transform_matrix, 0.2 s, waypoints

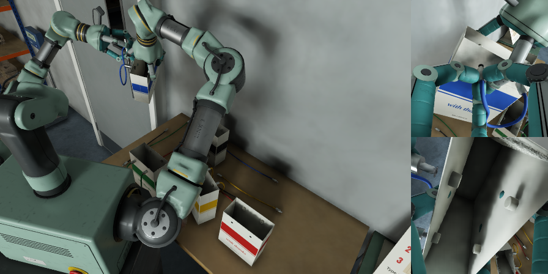R 562 1 1340, 42 20 -88, 1 -98 -22, 64, tips 0 -48 147, 31 19 146, -25 25 146. L 581 63 1396, 7 -97 -21, -81 -18 55, 6, tips 0 13 132, 8 -5 132, -10 -6 133. Base. Camera -229 -338 1801, 73 11 -68, 20 -98 6
right matrix: 0.907 0.012 0.420 0.562 -0.081 -0.976 0.204 0.001 0.412 -0.219 -0.884 1.340; gripper: 0.064; thumb: 0.000 -0.048 0.147; index: 0.031 0.019 0.146; middle: -0.025 0.025 0.146
left matrix: 0.578 -0.813 0.071 0.581 -0.135 -0.181 -0.974 0.063 0.805 0.553 -0.215 1.396; gripper: 0.006; thumb: 0.000 0.013 0.132; index: 0.008 -0.005 0.132; middle: -0.010 -0.006 0.133
base: 0.000 0.000 0.000

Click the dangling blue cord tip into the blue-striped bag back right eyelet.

right matrix: 0.907 0.012 0.420 0.562 -0.081 -0.976 0.204 0.001 0.412 -0.220 -0.884 1.340; gripper: 0.049; thumb: 0.000 -0.036 0.145; index: 0.031 0.011 0.145; middle: -0.027 0.020 0.146
left matrix: 0.578 -0.813 0.072 0.580 -0.135 -0.182 -0.974 0.059 0.805 0.553 -0.215 1.396; gripper: 0.000; thumb: 0.000 0.000 0.123; index: -0.008 0.005 0.117; middle: 0.007 0.005 0.117
